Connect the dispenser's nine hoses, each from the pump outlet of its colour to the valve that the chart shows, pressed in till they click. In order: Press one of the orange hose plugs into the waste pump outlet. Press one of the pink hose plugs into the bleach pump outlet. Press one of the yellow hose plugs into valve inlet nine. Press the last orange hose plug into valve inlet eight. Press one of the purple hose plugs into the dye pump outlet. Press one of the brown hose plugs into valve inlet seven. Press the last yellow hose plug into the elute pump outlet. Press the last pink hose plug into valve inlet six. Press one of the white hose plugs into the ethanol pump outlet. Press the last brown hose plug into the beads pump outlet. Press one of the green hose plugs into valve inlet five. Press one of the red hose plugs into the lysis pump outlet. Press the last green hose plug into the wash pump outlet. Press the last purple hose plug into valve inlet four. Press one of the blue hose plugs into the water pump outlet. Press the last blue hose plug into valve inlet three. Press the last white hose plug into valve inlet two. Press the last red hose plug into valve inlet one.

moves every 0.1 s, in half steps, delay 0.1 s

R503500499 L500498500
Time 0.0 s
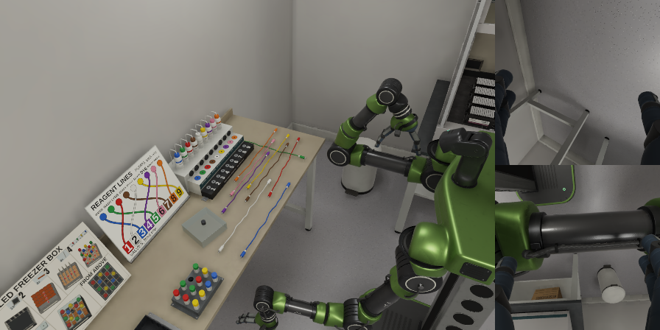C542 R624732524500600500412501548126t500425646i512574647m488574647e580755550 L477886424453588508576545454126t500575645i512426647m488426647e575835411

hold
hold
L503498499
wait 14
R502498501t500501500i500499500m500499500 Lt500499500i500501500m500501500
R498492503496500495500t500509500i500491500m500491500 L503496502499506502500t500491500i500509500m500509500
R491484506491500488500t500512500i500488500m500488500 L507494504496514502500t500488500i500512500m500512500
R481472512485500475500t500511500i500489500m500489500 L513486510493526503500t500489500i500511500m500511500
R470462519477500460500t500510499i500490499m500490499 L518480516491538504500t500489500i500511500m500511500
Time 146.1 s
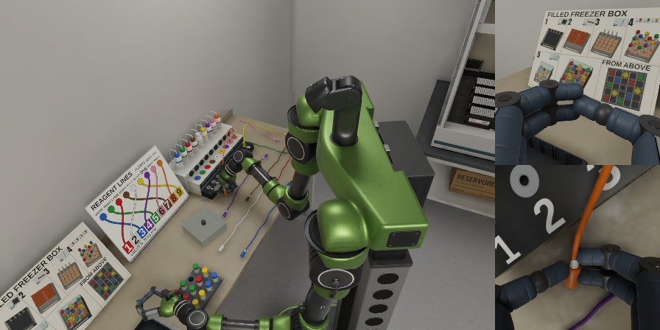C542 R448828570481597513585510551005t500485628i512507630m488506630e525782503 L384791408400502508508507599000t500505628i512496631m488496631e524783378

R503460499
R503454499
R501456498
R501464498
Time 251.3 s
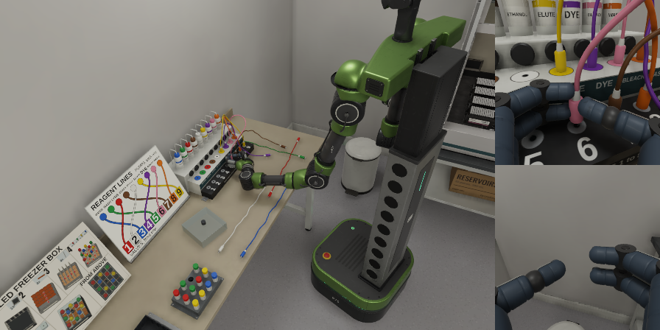C542 R684797733521506597597492479022t500480630i512519631m488519631e646783601 L453813621435505575576510565003t500509624i512489630m488488631e555781544

L501520498
L501528498
L501534498
L501538498
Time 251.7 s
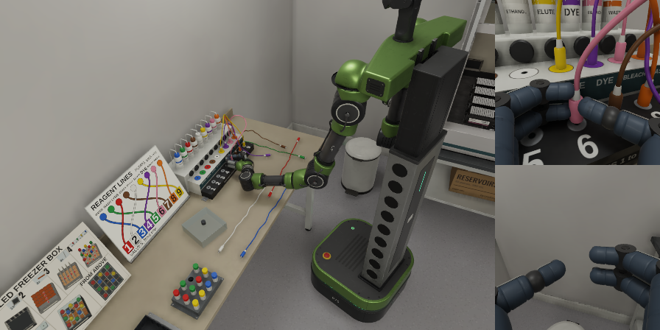C542 R684797733521506597597492479022t500480630i512519631m488519631e646783601 L453814621435505575575510565003t500509624i512489630m488488631e554781544

L501536498
L501534498499500497500
L501532498
L501520498
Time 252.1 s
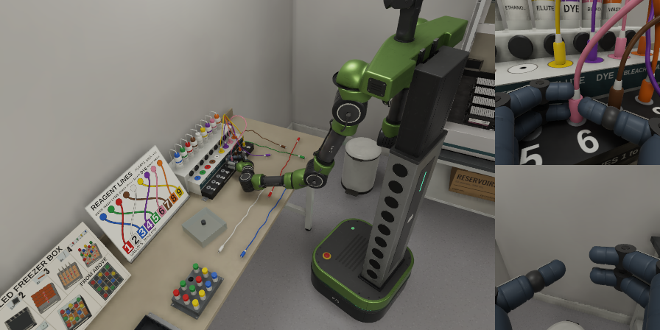C542 R685797733521506597598492479022t500480630i512519631m488519631e646783601 L453816621435504576575510565003t500509624i512489630m488488631e552780544

L501508498
L501502498
L501496498
L501496498
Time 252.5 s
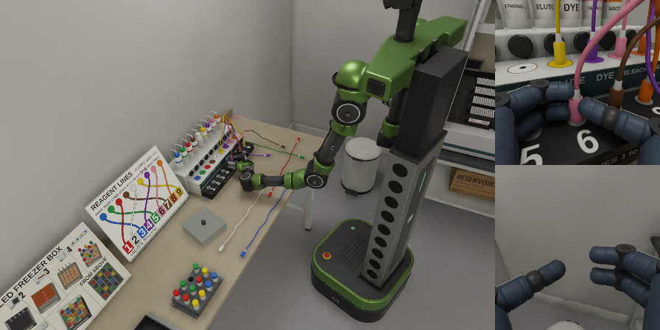C542 R684797733521506597597492479022t500480630i512519631m488519631e646783601 L453816621435505575576510565003t500509624i512489630m488488631e553781544

L501496498
hold
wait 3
Li500516489
Lt500490495i500511493m500513492
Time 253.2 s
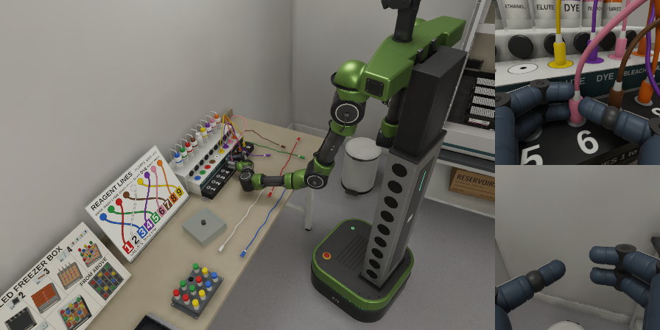C542 R684797733521506597597492479022t500480630i512519631m488519631e646783601 L453815621435505576576510565003t500509624i512489630m488488631e554781544

Lt500501502i500500498m500502497
Lt500510505i500493500m500494499
Lt500511505i500491500m500493499
Lt500512505i500491501m500493500
Lt500506503i500496501m500496501
Lt500501500
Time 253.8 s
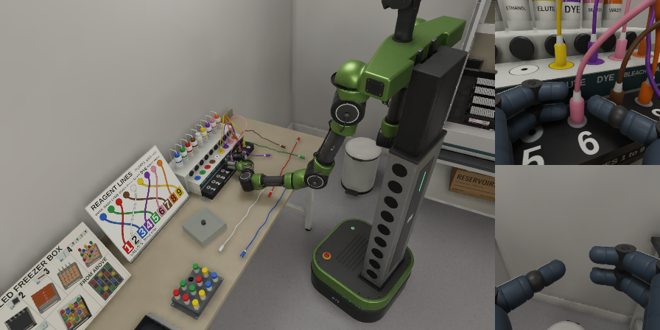C542 R684797733521506597597492479022t500480630i512519631m488519631e646783601 L453815621435505576576510565020t500519629i512482630m488482630e554781544

Li500501500
L505498496
L508494491t500499500
L514488481m500501500
L521480469
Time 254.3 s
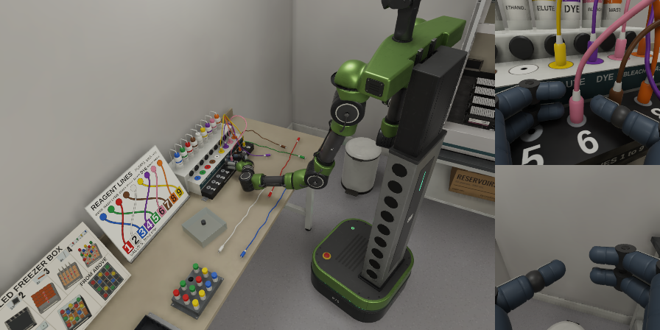C542 R684797733521506597597492479022t500480630i512519631m488519631e646783601 L453815621435505576576510565023t500521629i512481631m488480631e554781544

L528466454
L536454440
L541440429
L546434420499500497500
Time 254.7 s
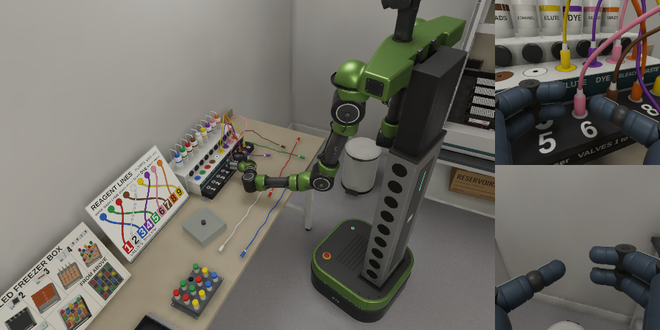C542 R684797733521506597597492479022t500480630i512519631m488519631e646783601 L457811615435506576576509565022t500520630i512481631m488481631e561783541

L550436421496498491500
L555446428492496483500
L561462439484492472500
L563478450479488461500
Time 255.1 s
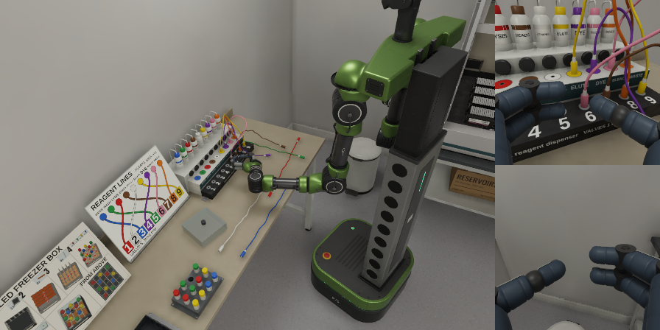C542 R684797733521506597597492479022t500480630i512519631m488519631e646783601 L465801603435510575576508565022t500520630i512481631m488481631e573784537

L566494456475484449500
L566506461472478441500
L565512462471472436500
L562512463472466434500
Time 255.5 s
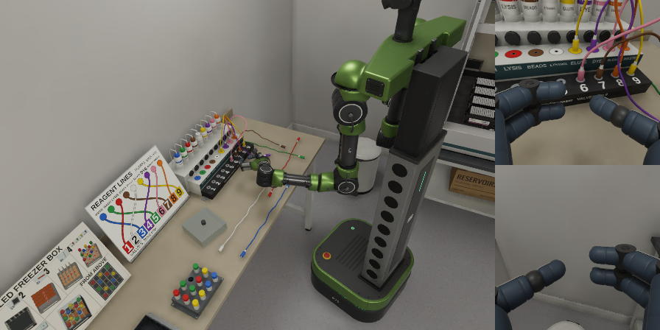C542 R684797733521506597597492479022t500480630i512519631m488519631e646783601 L475800595435536567571498570022t500520630i512481631m488481631e584784536

L561512462472462434500
L558512463474458435500
L555510463477452437500
L551508466479448438500
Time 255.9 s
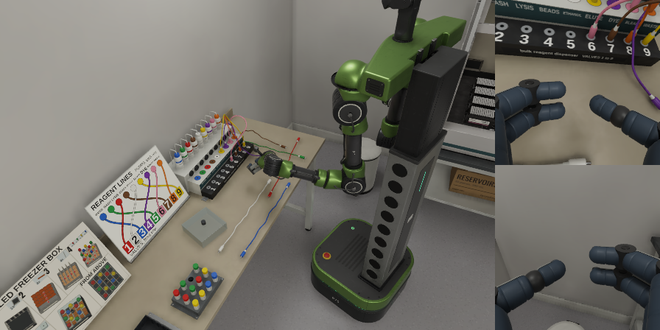C542 R684797733521506597597492479022t500480630i512519631m488519631e646783601 L485803589443567547554488583022t500520630i512481631m488481631e591783535

L547504468482444440500
L544502470484442441500
L541500475488438443500
L536500480491434445500
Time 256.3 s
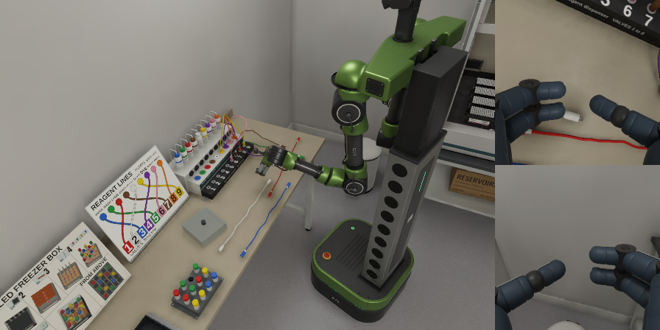C542 R684797733521506597597492479022t500480630i512519631m488519631e646783601 L493805583459588524522485596022t500520630i512481631m488481631e592783533

L532498486494430447500
L526498492497428451500
L522498499497426454500
L515500502501424456500
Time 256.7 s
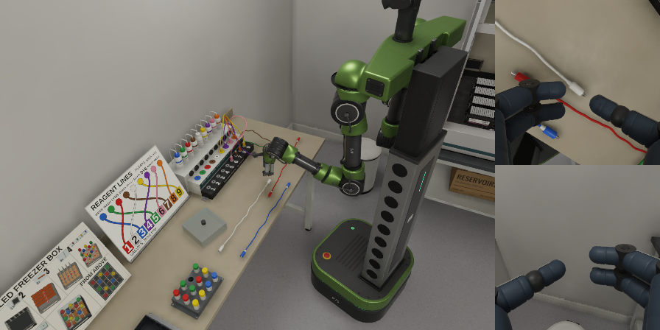C542 R684797733521506597597492479022t500480630i512519631m488519631e646783601 L498805580481598508482488598022t500520630i512481631m488481631e589783533

L510504506502426462500
L506512509505432465500
L503526511504442474500
L501538510504454481500
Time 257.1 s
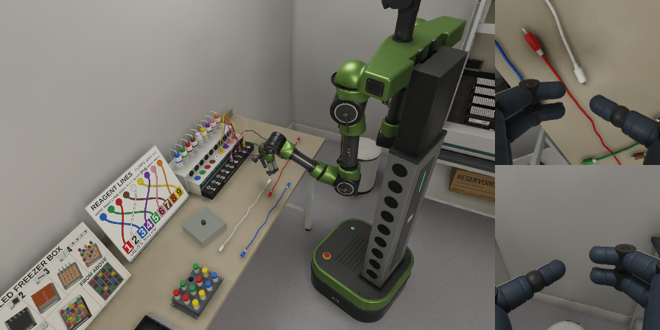C542 R684797733521506597597492479022t500480630i512519631m488519631e646783601 L501806581501600505443497582022t500520630i512481631m488481631e584784534

L500548507503470488500
L501552503502482492500
L502546501
L501536498
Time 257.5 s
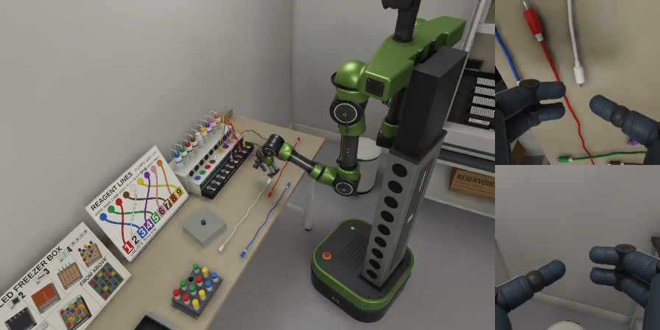C542 R684797733521507597597492479022t500480630i512519631m488519631e646783601 L501813582509599507427501569022t500520630i512481631m488481631e584784534

hold
L501510498
hold
L501500498
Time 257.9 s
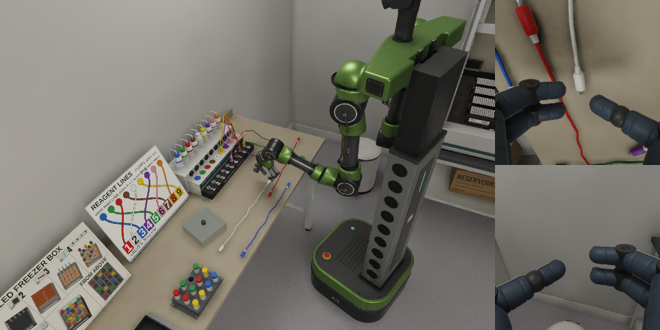C542 R684797733521506597597492479022t500480630i512519631m488519631e646783601 L501817582510599508426502568022t500520630i512481631m488481631e585784533

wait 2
L501504498497500498500
L500512500492502493500
L502526501488502488500
L502538501488504486500
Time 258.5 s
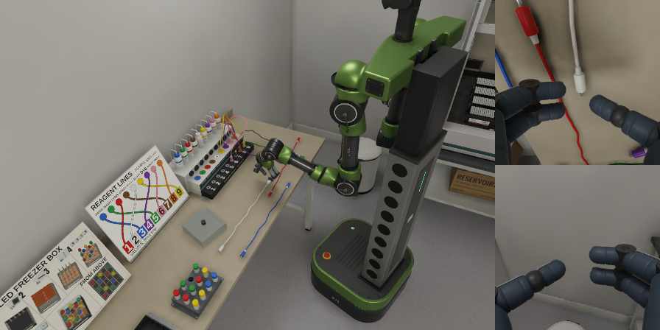C542 R684797733521506597597492479022t500480630i512519631m488519631e646783601 L501818582510599506426503568022t500520630i512481631m488481631e585784533

L502544501
L500544500
L501542498
L502536497
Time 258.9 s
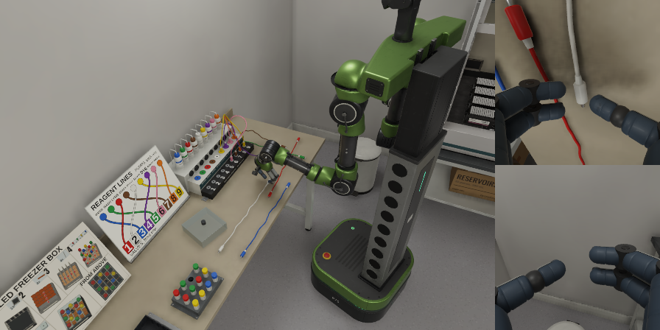C542 R684797733521507597597492479022t500480630i512519631m488519631e646783601 L501824583517599501428512568022t500520630i512481631m488481631e581784535

L502530497
L501524498
hold
hold
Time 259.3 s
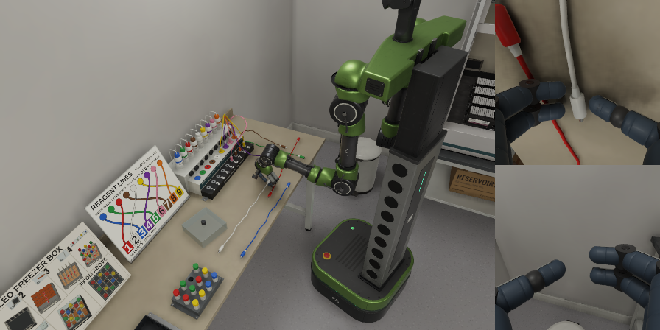C542 R684797733521506597597492479022t500480630i512519631m488519631e646783601 L501829583516599501428511569021t500519628i512481631m488481631e582784534

Lt500497502i500505500m500505500
hold
Li500505500m500505500
Lt500498502i500505500m500505500
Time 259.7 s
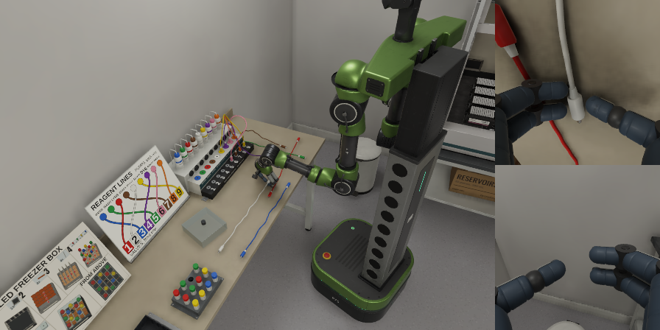C542 R684797733521507597597492479022t500480630i512519631m488519631e646783601 L501830583516599501428511569014t500515627i512484631m488484631e582784534

L505508496t500498502i500505500m500505500
Lt500500502i500501500m500505500
Lt500498500i500504498m500504498
Lt500489494i500511494m500510494
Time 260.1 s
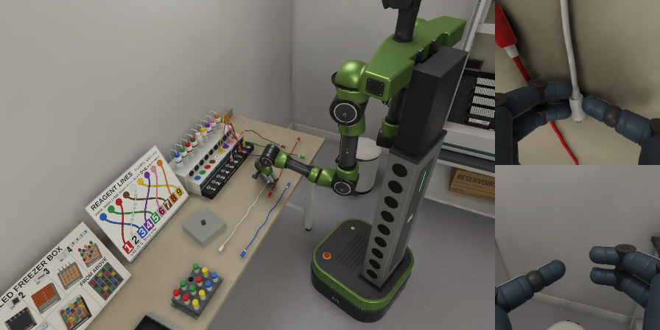C542 R684797733521507597597492479022t500480630i512519631m488519631e646783601 L501830583516599501428511569008t500513628i512487631m488488631e582784534

Lt500482487i500517490m500516489
Lt500480485i500518489m500518488
Lt500482486
Lt500483488
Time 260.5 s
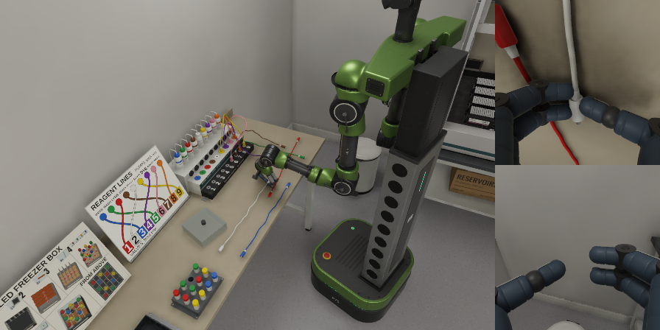C542 R684797733521507597597492479022t500480630i512519631m488519631e646783601 L501830583516599501428511569004t500510625i512489630m488489630e582784534

L501500498
L501492498
L501480498
L501468498
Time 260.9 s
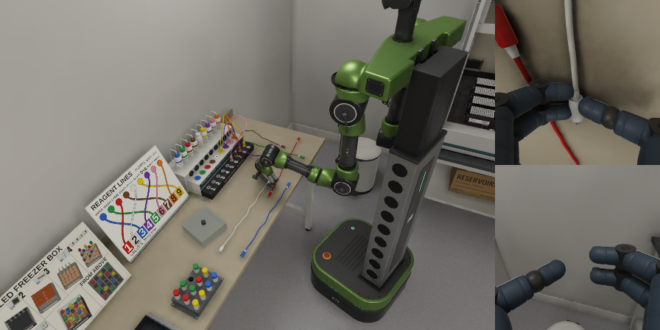C542 R684797733521507597597492479022t500480630i512519631m488519631e646783601 L501830582517599501428512569003t500509624i512489630m488489631e582784534

L501458498
L501454498
L503456499
L501464498
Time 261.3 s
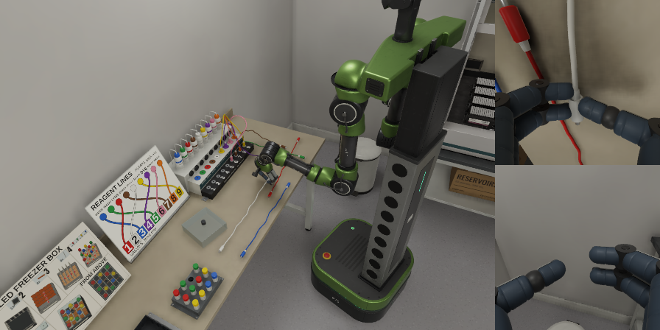C542 R684797733521506597597492479022t500480630i512519631m488519631e646783601 L501824582517599501428512569003t500509624i512489630m488489631e582784535

L503476499
hold
L501494498
hold
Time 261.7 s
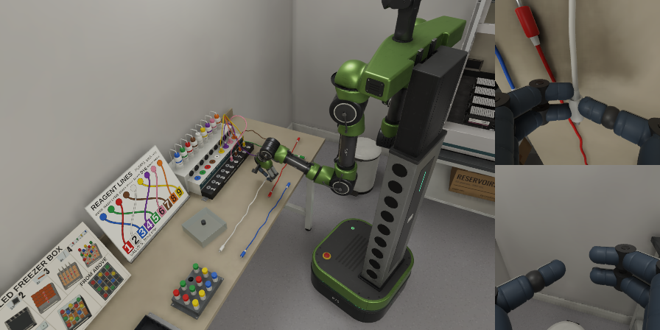C542 R684797733521506597597492479022t500480630i512519631m488519631e646783601 L501820582517599501428512569003t500509624i512489630m488489631e581784535

hold
hold
L506492506500504500500
L511482513501510503500
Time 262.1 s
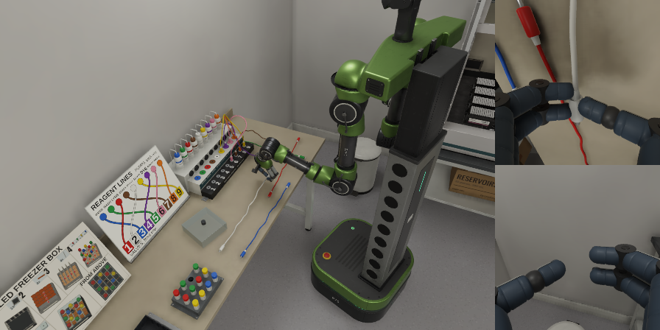C542 R684797733521506597597492479022t500480630i512519631m488519631e646783601 L501820582517599501428512569003t500509624i512489630m488489631e581784535

L522464530502518504500
L533448546506526506500
L547432566508538507500
L560420583508546510500
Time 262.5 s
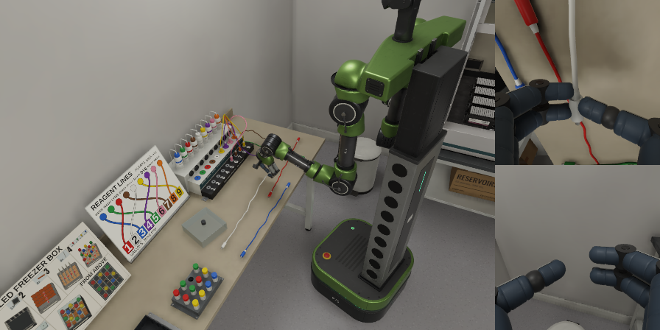C542 R684797733521506597597492479022t500480630i512519631m488519631e646783601 L504815586515599500434510574003t500509624i512489630m488489631e580784535

L570416596507548511500
L577416605506548513500
L582422611505546515500
L584428616504542516500
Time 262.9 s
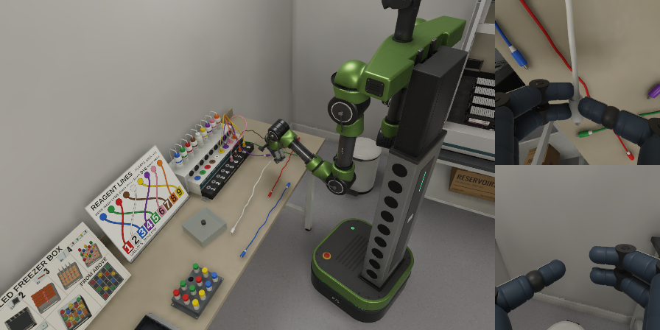C542 R684797733521506597597492479022t500480630i512519631m488519631e646783601 L514803601509600501454503589003t500509624i512489630m488489631e578784536

L586434620503538518500
L589440624502536520500
L590444625501532522500
L591448628502530524500
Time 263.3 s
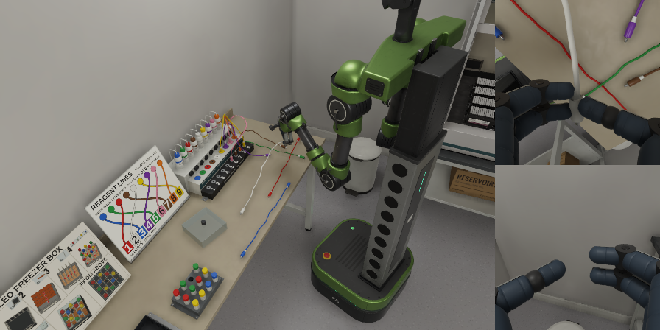C542 R684797733521507597597492479022t500480630i512519631m488519631e646783601 L527792620499600501475499597003t500509624i512489630m488489631e573784543

L591450628501530526500
L593454629501530526500
L594456627500530528500
L591460623498530527500
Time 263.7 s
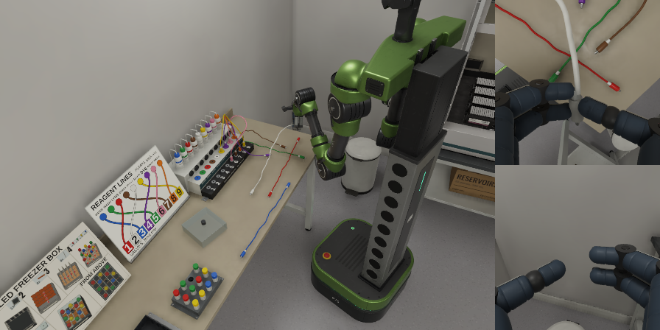C542 R684797733521507597597492479022t500480630i512519631m488519631e646783601 L540784641485599502492497600003t500509624i512489630m488489631e571782556

L582466601497530524500
L567476571496530519500
L537490527495528511500
L505506484494524506500
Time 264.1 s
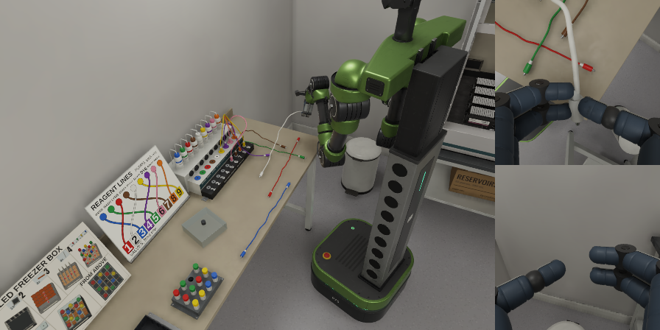C542 R684798733521507597597492479022t500480630i512519631m488519631e646783601 L553779658472596503509499600003t500509624i512489630m488489631e574778570

L470520437495518497500
L444530403495514490500
L426534378495512485500
L417536368495510485500
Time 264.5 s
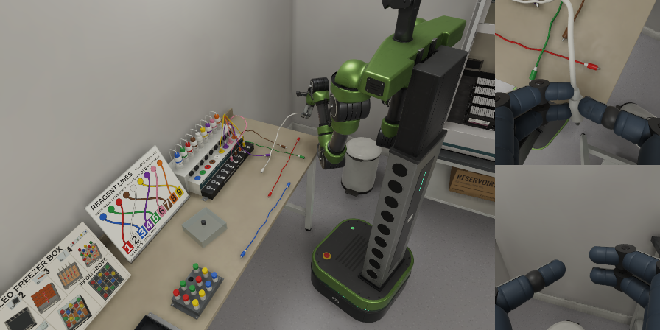C542 R684797733521507597597492479022t500480630i512519631m488519631e646783601 L552781652472596504520502598003t500509624i512489630m488489631e573780565

L413536365496510488500
L410534366499510490500
L411534369500512493500
L409532372500514496500
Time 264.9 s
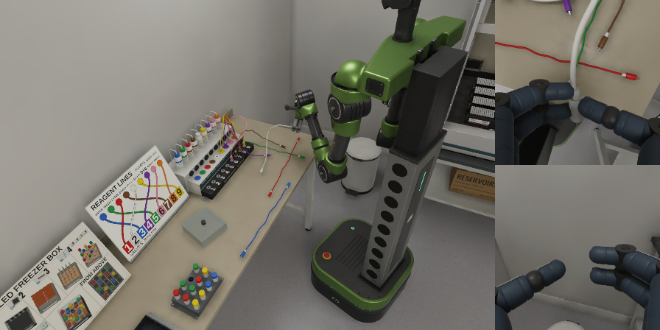C542 R684797733521506597597492479022t500480630i512519631m488519631e646783601 L538787632479598503526503597003t500509624i512489630m488489631e572783549

L408532378503518499500
L405530384505522503500
L403528390509528508500
L402526396512532514500
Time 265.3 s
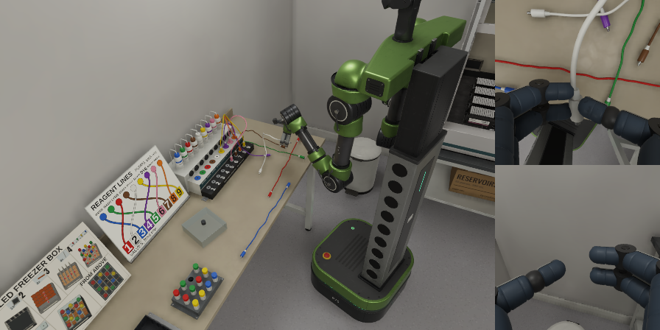C542 R684797733521506597597492479022t500480630i512519631m488519631e646783601 L523792612481598507535500594003t500509624i512489630m488489631e576784538

L398526403515536521500
L392522411519538526500
L389520421524540533500
L385514431528542538500
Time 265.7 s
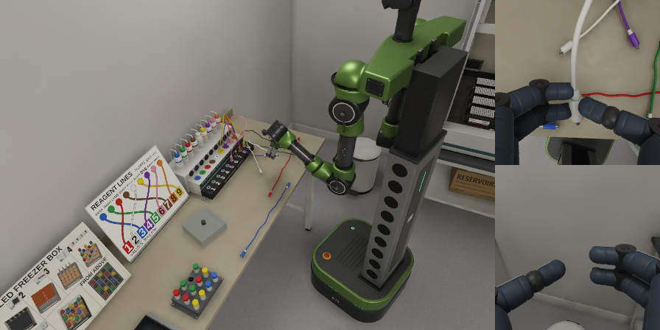C542 R684797733521506597597492479022t500480630i512519631m488519631e646783601 L506796597475595519552497585003t500509624i512489630m488489631e578784536

L381508442534542544500
L377502451538542549500
L375494466545540553500
L375488478548536555500
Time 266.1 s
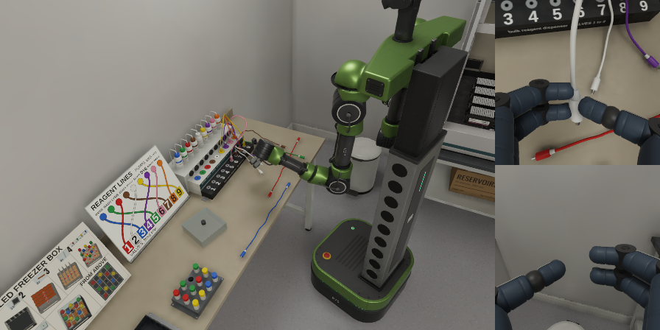C542 R684797733521506597597492479022t500480630i512519631m488519631e646783601 L487798588463583542571496570003t500509624i512489630m488489631e574784537

L377480491552532557500
L379476499552526557500
L385470508553522555500
L393470515552518550500
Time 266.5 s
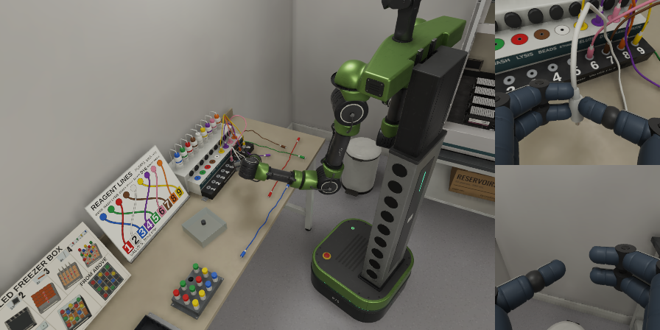C542 R684797733521506597597492479022t500480630i512519631m488519631e646783601 L467795587453554570583502555003t500509624i512489630m488489631e563783537

L403472521547514545500
L415476528540512538500
L428486541532510531500
L441500555525506524500
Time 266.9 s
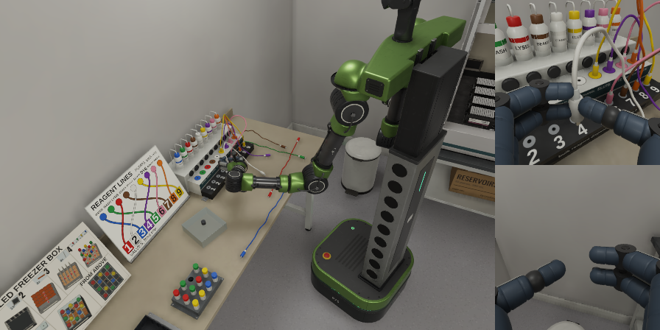C542 R684797733521506597597492479022t500480630i512519631m488519631e646783601 L450791590450520584587510549003t500509624i512489630m488489631e549780536

L454516573517504515500
L466528587511502509500
L475538592
L481542589
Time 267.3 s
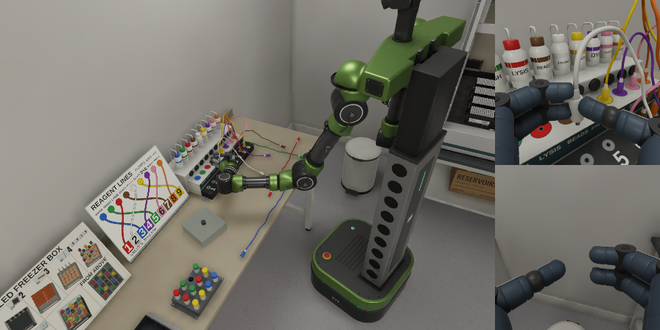C542 R684797733521506597597492479022t500480630i512519631m488519631e646783601 L441792600452505588587513547003t500509624i512489630m488489631e538776539

L485538575
L490532559
L493522538
L495514523
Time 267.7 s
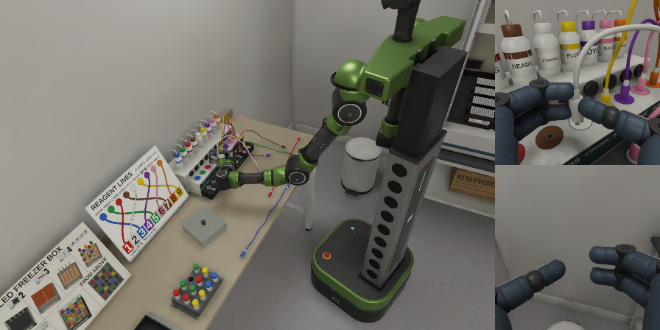C542 R684797733521506597597492479022t500480630i512519631m488519631e646783601 L438798613452503588587514547003t500509624i512489630m488489631e532773544

hold
hold
L502500501
hold
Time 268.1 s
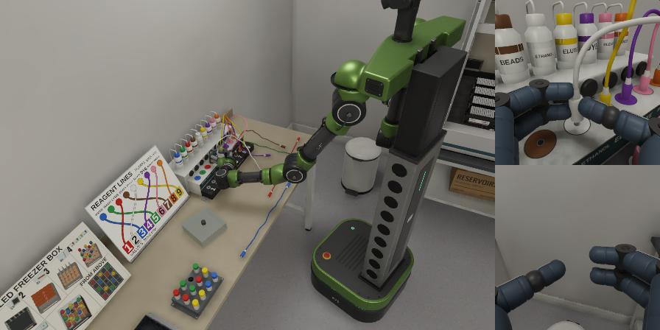C542 R684797733521506597597492479022t500480630i512519631m488519631e646783601 L437800616452504588587514547003t500509624i512489630m488489631e531772545

hold
hold
hold
hold
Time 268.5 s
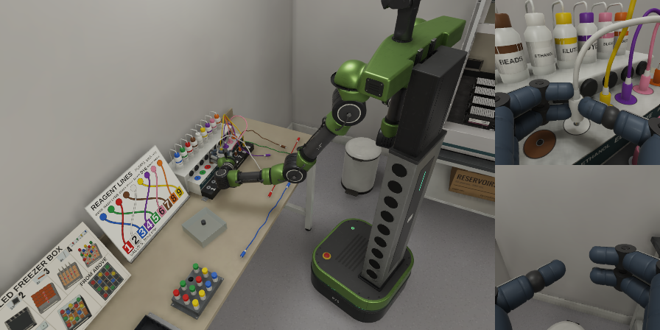C542 R684797733521506597597492479022t500480630i512519631m488519631e646783601 L437800616452504588587514547003t500509624i512489630m488489631e531772545

hold
L503498499
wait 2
L500502504
L495506509
L494508510
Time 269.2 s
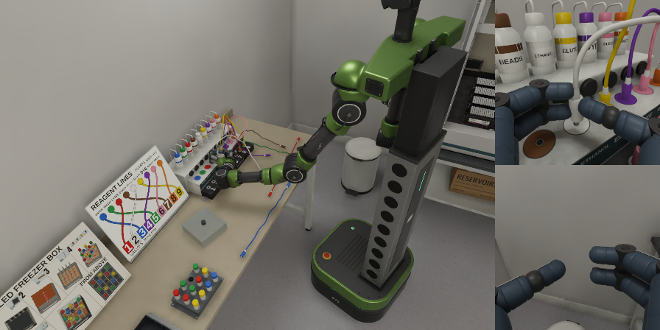C542 R684797733521506597597492479022t500480630i512519631m488519631e646783601 L437801617452504588587514547003t500509624i512489630m488489631e531772545

L494510510
L495510509
L498510508
L498510503
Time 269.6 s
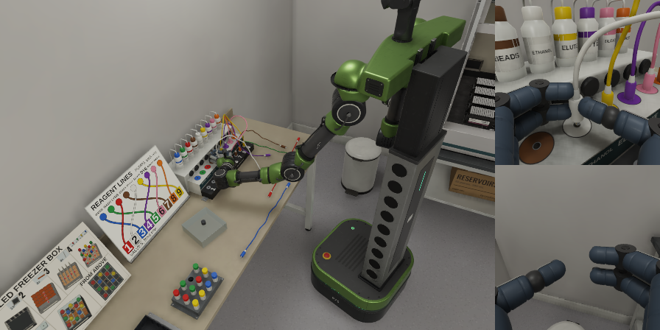C542 R684797733521506597597492479022t500480630i512519631m488519631e646783601 L436802618452504588587514547003t500509624i512489630m488489631e528770546

L500510500
L503514499
L503518499
L503526499
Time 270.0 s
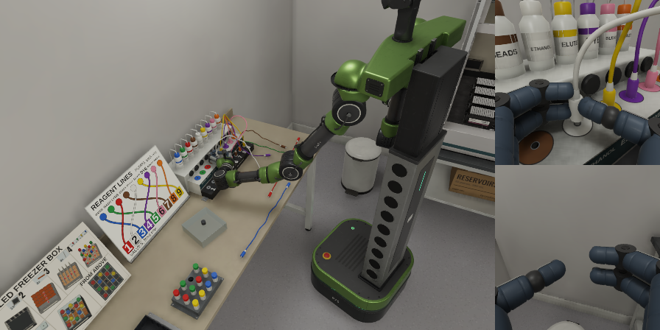C542 R684797733521506597597492479022t500480630i512519631m488519631e646783601 L436804619452503588587514547003t500509624i512489630m488488631e527769547

L503534499
L503538499
L503540499
hold
